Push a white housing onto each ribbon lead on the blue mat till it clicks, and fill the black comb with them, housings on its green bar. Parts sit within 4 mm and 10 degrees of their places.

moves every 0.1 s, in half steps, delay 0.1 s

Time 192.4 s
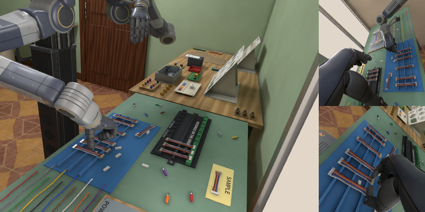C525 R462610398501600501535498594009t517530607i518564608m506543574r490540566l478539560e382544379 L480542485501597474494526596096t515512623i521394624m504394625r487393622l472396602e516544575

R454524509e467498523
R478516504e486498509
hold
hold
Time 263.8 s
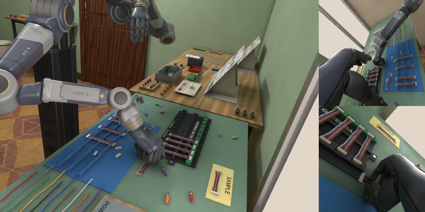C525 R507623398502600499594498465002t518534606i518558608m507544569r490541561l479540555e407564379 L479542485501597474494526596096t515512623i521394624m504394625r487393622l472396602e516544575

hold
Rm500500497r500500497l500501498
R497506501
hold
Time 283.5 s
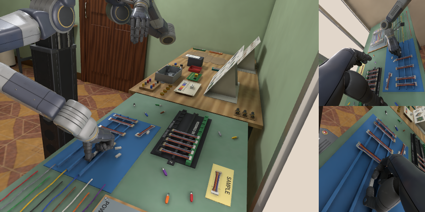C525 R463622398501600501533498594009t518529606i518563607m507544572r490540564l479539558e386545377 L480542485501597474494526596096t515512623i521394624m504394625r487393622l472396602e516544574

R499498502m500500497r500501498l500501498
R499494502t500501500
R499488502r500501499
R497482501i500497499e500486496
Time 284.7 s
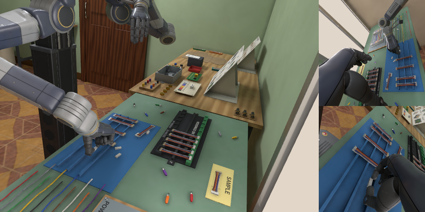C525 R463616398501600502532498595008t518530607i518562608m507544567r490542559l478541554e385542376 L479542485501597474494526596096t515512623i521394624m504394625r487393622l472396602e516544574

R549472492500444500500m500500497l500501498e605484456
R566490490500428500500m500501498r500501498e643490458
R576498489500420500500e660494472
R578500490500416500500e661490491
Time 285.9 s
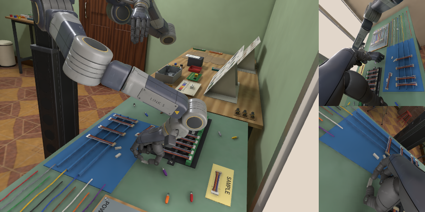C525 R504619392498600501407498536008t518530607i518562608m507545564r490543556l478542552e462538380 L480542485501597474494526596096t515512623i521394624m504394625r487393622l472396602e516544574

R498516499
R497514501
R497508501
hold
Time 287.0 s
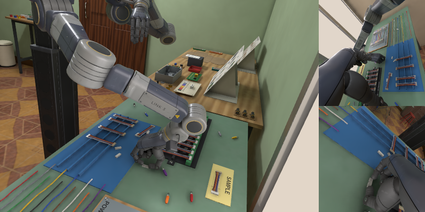C525 R504622391498600500406498535010t518529607i518563608m507545564r490543556l478542552e464540382 L480542485501597474494526596096t515512623i521394624m504394625r487393622l472396602e516544574

Ri500503500m500500501r500500501l500500501
Rm500499505r500499502l501498503
hold
Rt499501500m500500506r500497504l501498505
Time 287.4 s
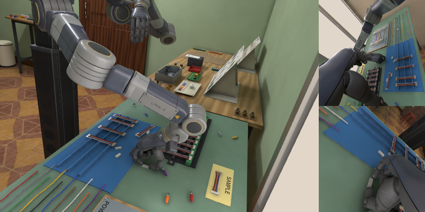C525 R504622391498600500406498535013t518527607i518566608m507544567r490542558l478541553e464540382 L480542485501597474494526596096t515512623i521394624m504394625r487393622l472396602e516544574

R499496502m500500505r500498504
R499490502m499499505r500498504l500499504
R497482501r500500502l500500502
R497478501r500500502
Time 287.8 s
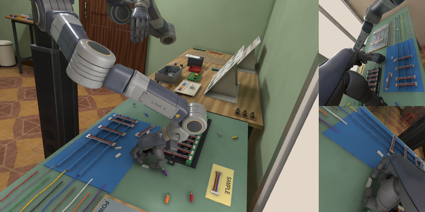C525 R504621391498600500406498535012t517528607i518566608m506543573r490540563l479539558e464540382 L480542485501597474494526596096t515512623i521394624m504394625r487393622l472396602e516544574

R497480501r500500502l500500501
R490476506500510500500r500500502
R474462515500526500500
R452460526500544500500r500501501e432486457
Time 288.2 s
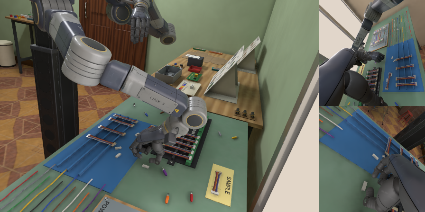C525 R503616392498600500408499540012t517528607i518566608m506543574r490540565l478539559e461538380 L480542485501597474494526596096t515512623i521394624m504394625r487393622l472396602e516544574

R431470536500564500500e402496450
R418484543503578499500e376508452
R411494548503586499500e357516462
R410498549502588501500e343522480
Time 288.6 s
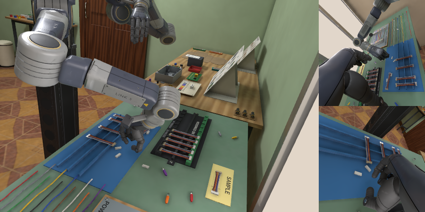C525 R488610400500600501439499579012t517528607i518566608m506543574r490541566l478539559e441536369 L480542485501597474494526596096t515512623i521394624m504394625r487393622l472396602e516544574

R409500551502588501500e333518499
R412500550502586501500e332508517
R415498550502584501500e335502537
R427506543500572500500e358502549
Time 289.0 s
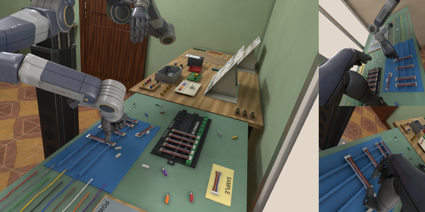C525 R468611411500600501501499600012t517528607i518566608m506543574r490541566l478539559e405539368 L479542485501597474494526596096t515512623i521394624m504394625r487393622l472396602e516544574

R445520532500554500500e394506550
R466522521503534499500e437506537
Re475504516
R496502503500502500500
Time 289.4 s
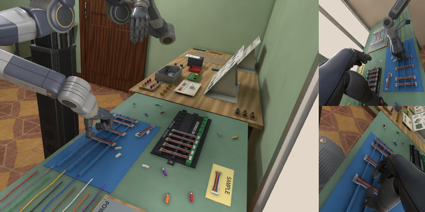C525 R458614417501600502536498593012t517528607i518566608m506543574r490541566l478539559e380540378 L479542485501597474494526596096t515512623i521394624m504394625r487393622l472396602e516544574

hold
hold
hold
hold
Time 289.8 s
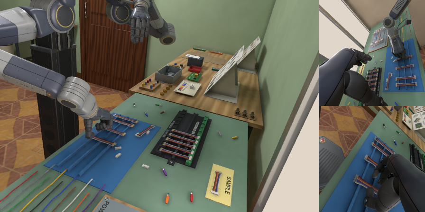C525 R458614417501600502536498593012t517528607i518566608m506543574r490541566l478539559e380540379 L480542485501597474494526596096t515512623i521394624m504394625r487393622l472396602e516544574

hold
hold
R488510505
R479520509500502500500e491492504
R485520508e499488497
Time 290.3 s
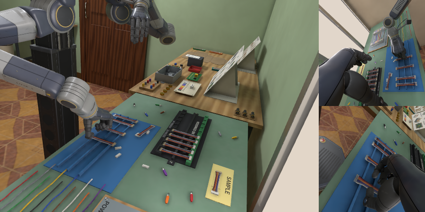C525 R457615417501600502536498593012t517528607i518566608m506543574r490541566l478539559e379540379 L480542485501597474494526596096t515512623i521394624m504394625r487393622l472396602e516544574

R494516503e506490492
R499514502e508498493
R500510500
hold
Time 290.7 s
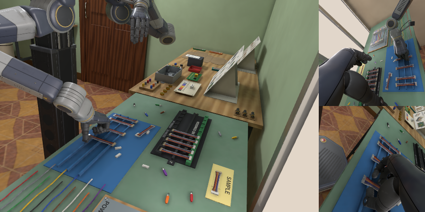C525 R455619418501600502536498593012t517528607i518566608m506543574r490541566l478539559e380539378 L480542485501597474494526596096t515512623i521394624m504394625r487393622l472396602e516544574

hold
Ri499500500
hold
Rt500505500i500495500
hold
Ri501495500
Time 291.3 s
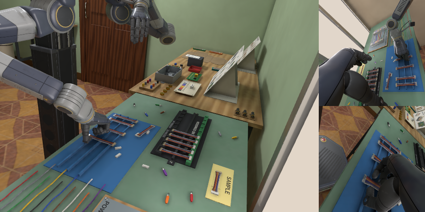C525 R455620418501600502536498593008t517530607i518564608m506543574r490541566l478539559e380539378 L480542485501597474494526596096t515512623i521394624m504394625r487393622l472396602e516544574

Ri501495500
hold
Rt500501500
Rt501502500
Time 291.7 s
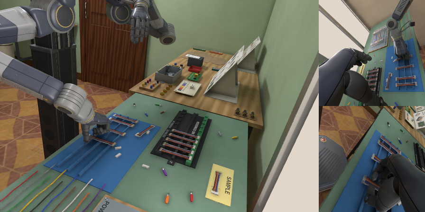C525 R455620418501600502536498593003t517533606i519559608m506543574r490541566l478539559e380539378 L480542485501597474494526596096t515512623i521394624m504394625r487393622l472396602e516544574

Rt501500499i500498499
Rt501507495i501491495m500501499r500500498l501500498
Rt502514492i503485491m501500497r500500497
R499500502l501500497
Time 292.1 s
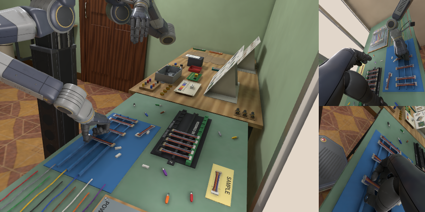C525 R455620418501600502536498593003t518533606i518559608m506543572r490541564l479539558e380539378 L480542485501597474494526596096t515512623i521394624m504394625r487393622l472396602e516544574

Rt501513493i503486493m500500497r500500497
Rt501512494i502488494m500500497r500500497l501500498
R499496502t501511494m500500497l500500498
R499492502i502490494m500500497r500500497l500500498
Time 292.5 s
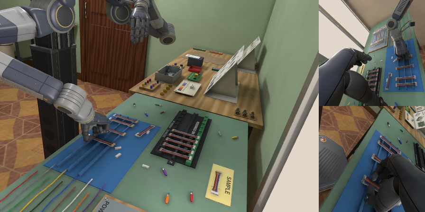C525 R455620418501600502536498593003t518533607i518558608m506543569r491540561l479539556e380539378 L480542485501597474494526596096t515512623i521394624m504394625r487393622l472396602e516544574

R497484501t501507496i502492496m500500497l500500498
R497482501t500505497i501495497m500500497r499501497l500501498
Rt500502498i501497498l500501498
Rm500501499l500501499
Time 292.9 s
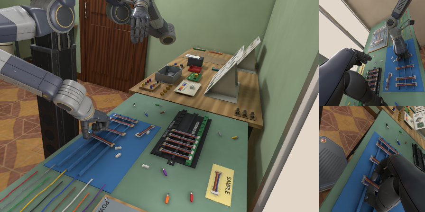C525 R455617418501600502536498593003t518533607i518558608m507543565r490541558l479540553e379537378 L480542485501597474494526596096t515512623i521394624m504394625r487393622l472396602e516544574

R499498502t500503498m500501501r500501500
Ri501496498r500501501l500500501
R499496502
R499486502m500500499r500501500l500501500
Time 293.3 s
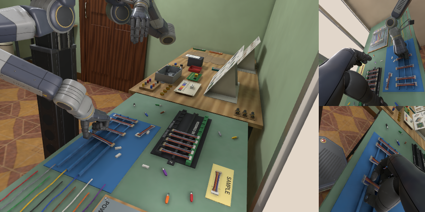C525 R455617418501600502536498593003t518533606i519558608m507544566r490542558l478541553e379537378 L480542485501597474494526596096t515512623i521394624m504394625r487393622l472396602e516544574

R499476502
R497468501
R501462498500504500500
R516456488500516500500
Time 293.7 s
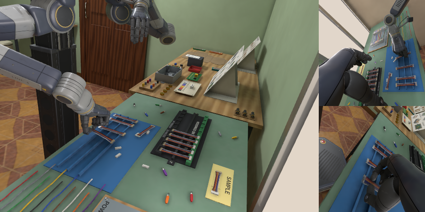C525 R455611418501600502537498593003t518533606i519558608m507544565r490542558l478542553e378535378 L480542485501597474494526596096t515512623i521394624m504394625r487393622l472396602e516544574

R531456476500532500500e496476500
R548470462500548500500
R560484451500560500500r500500499
R567494443500568500500t499504498i500495497l501500499
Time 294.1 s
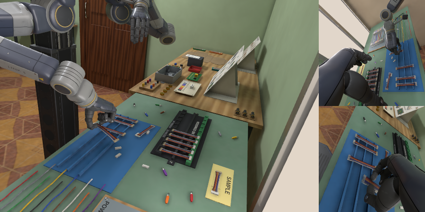C525 R466603409501600502566498575003t518533606i519558608m507544565r490542558l478542553e377531378 L480542485501597474494526596096t515512623i521394624m504394625r487393622l472396602e516544574

R567498443497570501500t500505498i501494497m500501499e524478481
R567498443497570501500t500506497i501493496r500501499l500500499e539468473
R568498445498568499500t500507497i501492496e541480474
R567500447498568499500t500508496i501492495m500500499e534524484
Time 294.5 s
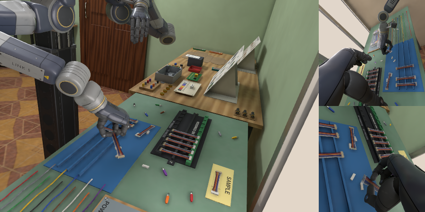C525 R481603396500600500595500531003t517533607i519558608m507545564r490543557l478542552e384526373 L480542485501597474494526596096t515512623i521394624m504394625r487393622l472396602e516544574

R567502447500568500500e537558490
R566514445498568499500
R562528447498564499500t501507496i502492496
R549536458498552499500r500500499
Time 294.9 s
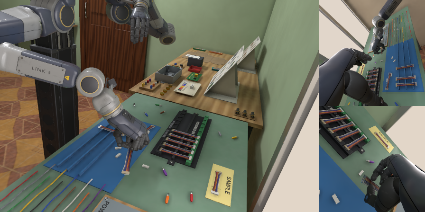C525 R494605386500600501599500487003t517533607i518558608m507545563r490543557l478542551e391536372 L480542485501597474494526596096t515512623i521394624m504394625r487393622l472396602e516544574

R536540471497538501500
R516538486497520501500t500507496
R504534497
R497536501i500493496
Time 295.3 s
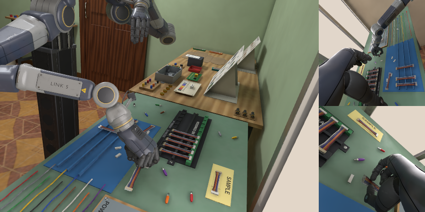C525 R500613380500600500594500465003t518533607i519558608m507545563r490543556l478542551e398551374 L480542485501597474494526596096t515512623i521394624m504394625r487393622l472396602e516544574

R497540501
R499532502
R499522502497500501500
R500512504489500503500t500506496e511508501
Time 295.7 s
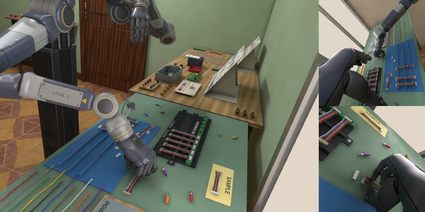C525 R500621380500600500594500465003t517533607i518558608m507545563r490543556l478542551e399555376 L480542485501597474494526596096t515512623i521394624m504394625r487393622l472396602e516544574

R499504506478500507500
R499498506475500509500
R501498507476500510500
R500498504484500505500
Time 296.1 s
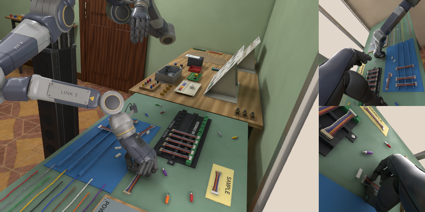C525 R500622381495599485594500465003t517533607i518558608m507545563r490543556l478542551e402558377 L480542485501597474494526596096t515512623i521394624m504394625r487393622l472396602e516544574

hold
hold
hold
R506500506500496500500
R510500510500494500500
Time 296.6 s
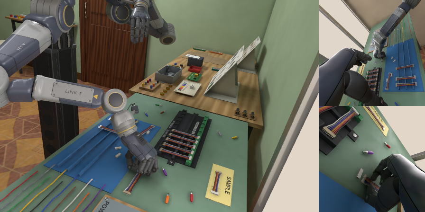C525 R500622381494598480594499465003t517533607i518558608m507545563r490543556l478542551e404559377 L480542485501597474494526596096t515512623i521394624m504394625r487393622l472396602e516544574

R507500508
R502500505
R500498504500500500500
Rt500504497i501495497
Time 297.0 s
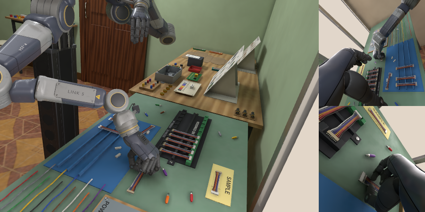C525 R502622382494598480595499467003t517533607i518558608m507545563r490543556l478542551e405559377 L480542485501597474494526596096t515512623i521394624m504394625r487393622l472396602e516544574

R498498504t500503498i501496498r499500500
Rm500500501r500499501l501500501
R498498504m500500502r500499502
hold
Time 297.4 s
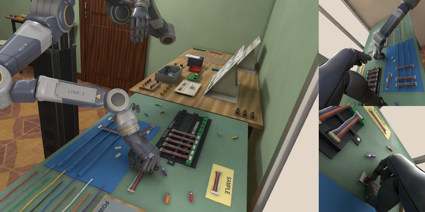C525 R502622383494598480595499467003t517533607i519558608m507545563r490543556l478542551e406560377 L480542485501597474494526596096t515512623i521394624m504394625r487393622l472396602e516544574

R500498504
hold
hold
R498498504
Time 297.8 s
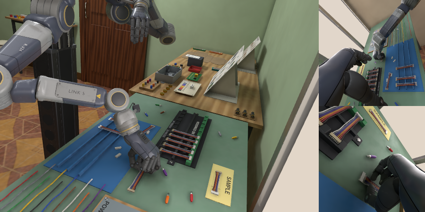C525 R502622383494598480595499467003t517533607i519558608m507545565r490542558l479541552e406560377 L480542485501597474494526596096t515512623i521394624m504394625r487393622l472396602e516544574

hold
R498498504
hold
R500498504
hold
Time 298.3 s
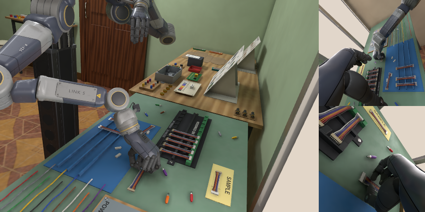C525 R502622384494598480595499467003t517533607i519558608m507545565r490542558l479541552e406560377 L480542485501597474494526596096t515512623i521394624m504394625r487393622l472396602e516544574

R501496503
hold
R498498504
R498498504
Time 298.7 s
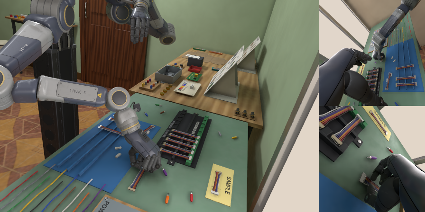C525 R502621384494598480595499467003t517533607i519558608m507545565r490542558l479541552e406560377 L480542485501597474494526596096t515512623i521394624m504394625r487393622l472396602e516544574

hold
R501500503
hold
hold
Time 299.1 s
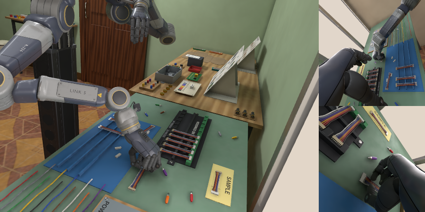C525 R502621385494598480595499467003t517533607i519558608m507545565r490542558l479541552e407560377 L480542485501597474494526596096t515512623i521394624m504394625r487393622l472396602e516544574

R499500502
hold
hold
R502498510
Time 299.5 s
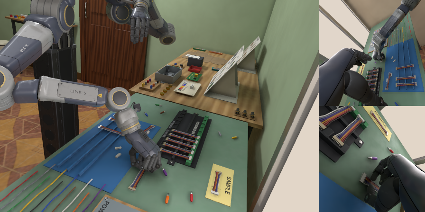C525 R503622385494598480595499467003t517533607i519558608m507545565r490542558l479541552e407560377 L480542485501597474494526596096t515512623i521394624m504394625r487393622l472396602e516544574

R504498518
R505498521501500498500
R505498521503502499500
R505500521503502499500
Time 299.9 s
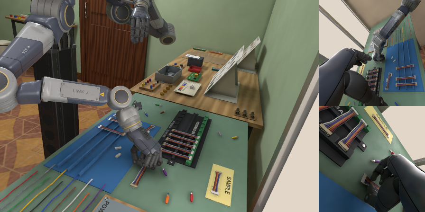C525 R504622388494598481594499467003t517533607i519558608m507545565r490542558l479541552e408562378 L480542485501597474494526596096t515512623i521394624m504394625r487393622l472396602e516544574

R505500521
R505500521501500498500e513504500
R505498521
R505498521501502498500
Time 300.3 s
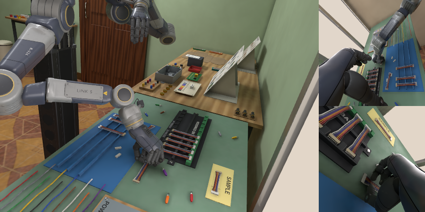C525 R505622392495598482594499467003t517533607i519558608m507545565r490542558l479541552e410564379 L480542485501597474494526596096t515512623i521394624m504394625r487393622l472396602e516544574

R507500522
R505500521
R503498520503500499500
R504498518
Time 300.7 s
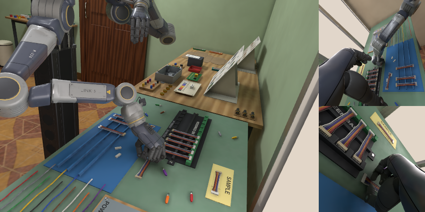C525 R507622397496599483594498466003t517533607i519558608m507545565r490542558l479541552e413566380 L480542485501597474494526596096t515512623i521394624m504394625r487393622l472396602e516544574

R502500513
R501500507
hold
hold
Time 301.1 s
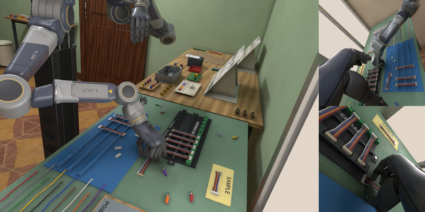C525 R507622399496599484594499466003t517533607i519558608m507545565r490542558l479541552e414567381 L480542485501597474494526596096t515512623i521394624m504394625r487393622l472396602e516544574

hold
Rt500502499i501497498
Rt500501500i500499500
Rt500499500i500501500
Rt500498500i499502500
Ri500502500
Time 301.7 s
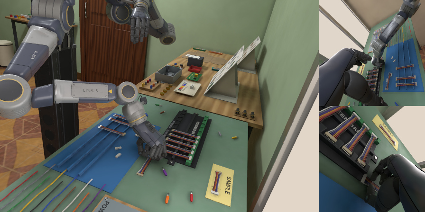C525 R507622399496599484594498466004t517533607i519558608m507545565r490542558l479541552e414567381 L480542485501597474494526596096t515512623i521394624m504394625r487393622l472396602e516544574

Rt501500500i499503500m500499504r500500502l500498502
R498500499501502498500i500502500m500499506r500500504l500498504
R498500499509502496500t500501500m500499507r500499504l500499503
R496502498520500492500m500500505r500500503l500500502
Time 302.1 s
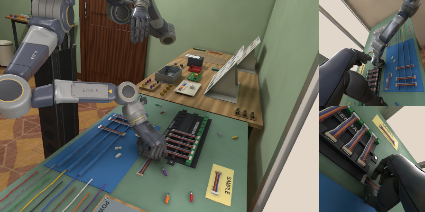C525 R507622399496599484594498465006t518532607i518561608m507544568r490542560l478540554e414567381 L480542485501597474494526596096t515512623i521394624m504394625r487393622l472396602e516544574

R497502494520500492500r500500502l500500502
R494500490517500493500m500500502r500500502
Rr500500502l500500502
hold
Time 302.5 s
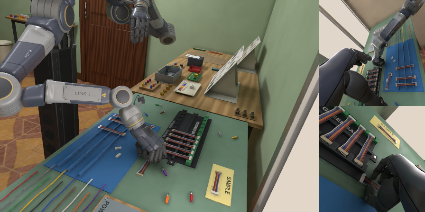C525 R507622398501600498594498465005t517532607i518562608m507544573r490542563l478540557e408566381 L480542485501597474494526596096t515512623i521394624m504394625r487393622l472396602e516544574

Rr500499501l501500501
Rr500499501l501500501
hold
Rr500499501
Rt500505500i500495500
hold
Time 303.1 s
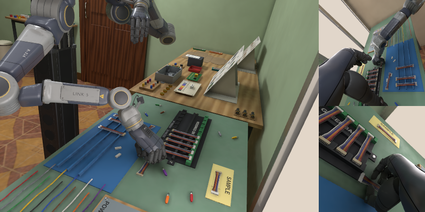C525 R507622398501600499594498465004t517533607i518561608m507543574r490540566l479540559e407566381 L480542485501597474494526596096t515512623i521394624m504394625r487393622l472396602e516544574

Ri500495500
Rt501502498i501496498
R498502499t501510493i502489493m500500498r500501498l500500498
R498504499t503517488i504483488m500500497r500500497
